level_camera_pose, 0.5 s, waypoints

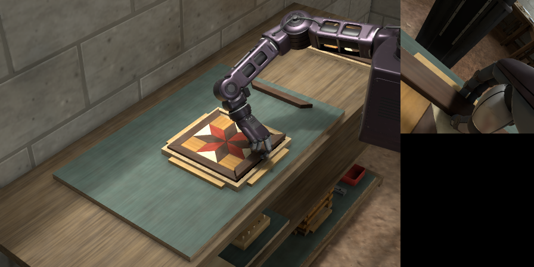R 152 1045 1323, 3 100 -1, 77 -3 -63, 23, tips 13 23 104, 19 58 105, 5 59 105, -8 35 47, -18 35 43. Base. Camera 1924, -1 60 80, 100 1 0
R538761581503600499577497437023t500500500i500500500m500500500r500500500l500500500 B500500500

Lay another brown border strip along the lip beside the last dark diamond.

R538762580502600504577501437009t500512497i500494498m501494499r499501500
